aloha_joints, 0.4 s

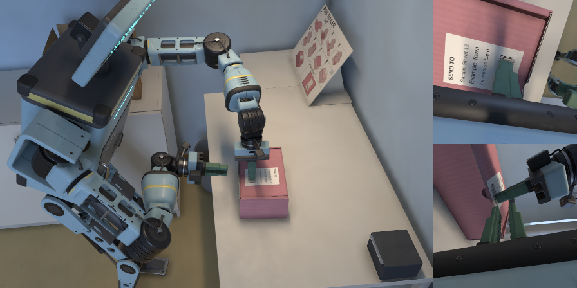R joints 75 20 -102 120 -34 -93 3, 450 7 140, 97 20 -15, 15 2 99, 14. L joints 114 17 -106 83 96 -61 -15, 543 17 117, 5 -23 -97, -98 -20 -1, 0. Torso joints 439. Base. Camera 663 -935 1172, -17 71 -69, 98 19 -5
[1.990, 0.293, -1.858, 1.440, 1.683, -1.062, -0.257, 0.00, 1.314, 0.341, -1.780, 2.093, -0.594, -1.627, 0.052, 0.13, 0.439, 0.000, 0.000, 0.000]

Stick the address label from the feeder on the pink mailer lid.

[2.103, 0.442, -1.836, 1.595, 1.745, -1.127, -0.264, 0.49, 1.353, 0.464, -1.749, 2.257, -0.562, -1.641, 0.007, 0.69, 0.439, 0.000, 0.000, 0.000]
